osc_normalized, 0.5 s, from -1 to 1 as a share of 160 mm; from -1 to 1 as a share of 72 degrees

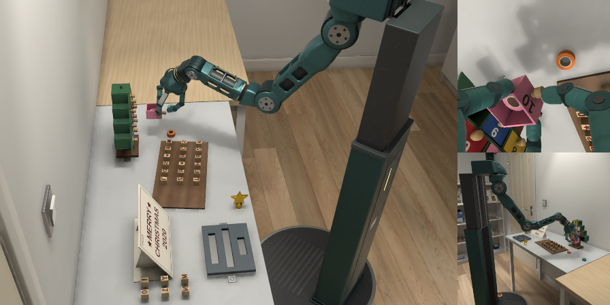R 630 166 120, 26 23 -94, -92 34 -17, 42, tips 0 -34 152, 16 9 148, -31 18 153. Base. Camera -426 1322 1228, 42 -64 -64, -81 -58 4

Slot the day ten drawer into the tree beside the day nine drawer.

[0.163, 0.065, -0.011, 0.028, -0.027, -0.014, 0.63, 0.000, 0.000, 0.000, 0.000, 0.000, 0.000, 0.000, 0.000, 0.000, 0.000, 0.000, 0.000]
